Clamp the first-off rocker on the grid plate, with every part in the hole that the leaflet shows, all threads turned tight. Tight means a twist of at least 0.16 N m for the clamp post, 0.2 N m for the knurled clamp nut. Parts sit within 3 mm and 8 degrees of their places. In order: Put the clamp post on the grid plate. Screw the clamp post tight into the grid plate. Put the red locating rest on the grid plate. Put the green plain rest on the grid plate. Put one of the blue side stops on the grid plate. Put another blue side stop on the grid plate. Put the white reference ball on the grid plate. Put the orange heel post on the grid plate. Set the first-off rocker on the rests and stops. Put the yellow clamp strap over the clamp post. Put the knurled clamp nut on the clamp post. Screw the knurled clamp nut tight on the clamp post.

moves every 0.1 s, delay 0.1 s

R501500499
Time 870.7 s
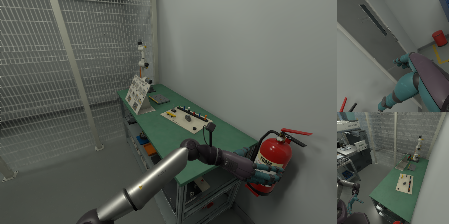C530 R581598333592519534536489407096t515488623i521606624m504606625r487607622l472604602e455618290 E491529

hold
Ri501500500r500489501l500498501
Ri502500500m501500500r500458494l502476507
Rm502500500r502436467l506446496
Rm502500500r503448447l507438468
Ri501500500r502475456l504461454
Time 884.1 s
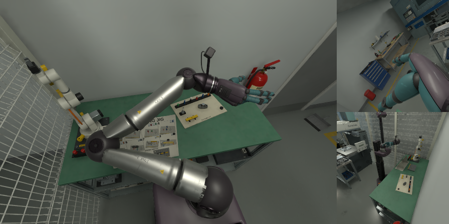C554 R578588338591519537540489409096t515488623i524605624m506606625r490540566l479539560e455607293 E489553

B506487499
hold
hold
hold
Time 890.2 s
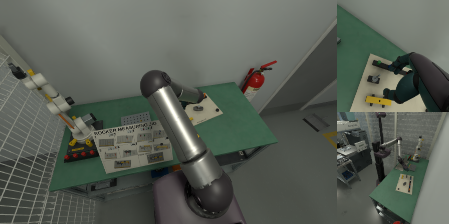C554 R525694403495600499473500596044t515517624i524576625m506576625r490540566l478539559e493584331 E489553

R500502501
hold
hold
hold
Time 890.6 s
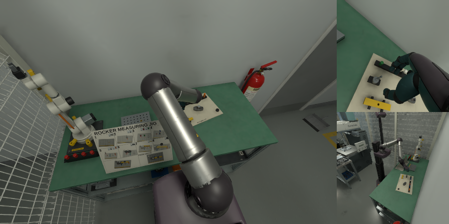C554 R524695404496600499470500595044t515517624i524576625m506576625r490540566l478539559e493585332 E489553

hold
R502499499
R502498498
hold
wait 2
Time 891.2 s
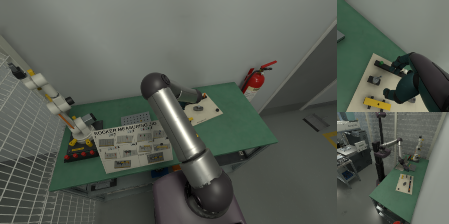C554 R525695403496600499470500595044t515517624i524576625m506576625r490540566l478539559e493585332 E489553

R495516507501496498500
R490532513502492496500
R489538513501492497500
R493531509e497528509
R498517503e498517505
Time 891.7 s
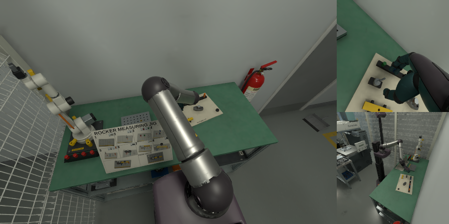C554 R522705407500600499463500593044t515517624i524576625m506576625r490540566l478539559e493594335 E489553

hold
hold
hold
R501508500
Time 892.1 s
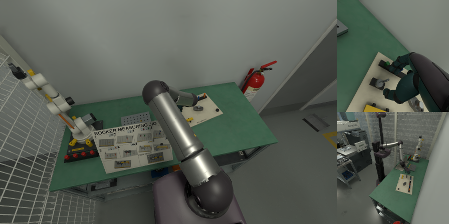C554 R521708408500600500462500593044t515517624i524576625m506576625r490540566l478539559e492596336 E489553

R501518501t500504500i500495500m500496500
R501529501t500511498m500496499r500500499l501500499
R501534501501501499500t500504500i500496500m500496500r500501500l501500500
R501534501t501513498i499494499m500495499r500500499l500500499
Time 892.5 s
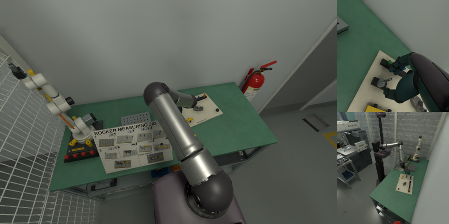C554 R521715408500600500462500593034t515524623i524572625m506573625r490540566l479539559e493603338 E489553

R500531500t500500501i500496500m500497501r500500501l500500501e500528505
R501524499t500503500i500495500m500495500
R501516499t500509498i500494499m500494499r500500499l500500499
R501508499t500501501i500497500m500496500r500501500l501500500
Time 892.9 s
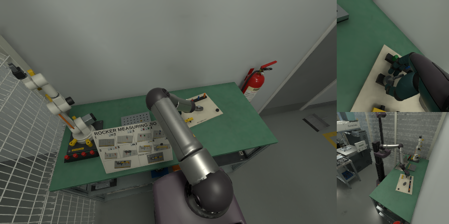C554 R521725409501600500463500593025t515528624i523567625m506568625r490540566l479539560e493611339 E489553

Rt500501501i500496500m500496500r500501500
Rt500501500i500499500m500499500
Rt502518494i499492498m500492497r500500498l500500498
Rt503526489i498489496m500489495r500500497
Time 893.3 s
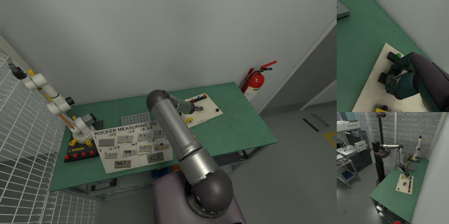C554 R521727409501600500463500593019t515530624i523564625m506564625r490541566l479539560e493611340 E489553

Ri498489496l500500497
Rt502525490i498486495m499486494r500500497l501500497
Ri498485495m499485494r500500497
Rt502525490l501501498
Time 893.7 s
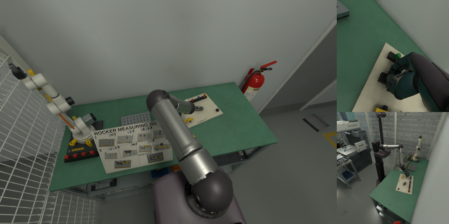C554 R521727409501600500463500593014t516534623i523563625m506564624r490541562l479539556e493611340 E489553

Rt502526489r500500497l500500498
R501494499m500487494l500500498
R501488499t502524490i499487495r500501497l500500498
R500480499500499501500t501523491i499488496m500488495l500501498
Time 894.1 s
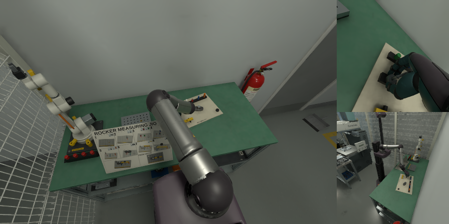C554 R521726409501600500463500593014t516533623i523562625m506563624r490540559l479540553e493610339 E489553

R498475498500497501500r500501498
R488477497500491500500t501524491r499501498
R477483495500485500500t502524490m500487494l500501499e491491493
R471490494500481500500
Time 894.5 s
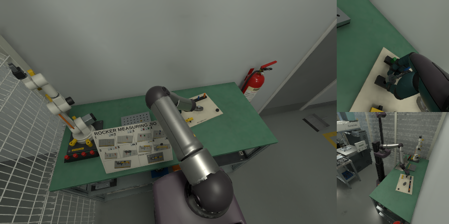C554 R519718408500600501457499590014t515533623i524562625m506563625r490542557l479541552e492604338 E489553

R471494494500479500500t502522492m499488495r500501499
R473496495500478500500
R474497495500477500500t502521492i498490497
R474498494500477500500m500489495
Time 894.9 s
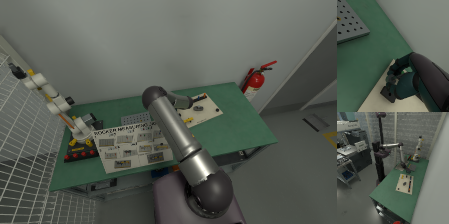C554 R508716407500600501436500577014t515533623i524561625m505563625r490543556l478541551e490604337 E489553

R474498494500478500500t502520493
R474498494500478500500
R474498495500478500500
R474498495500478500500
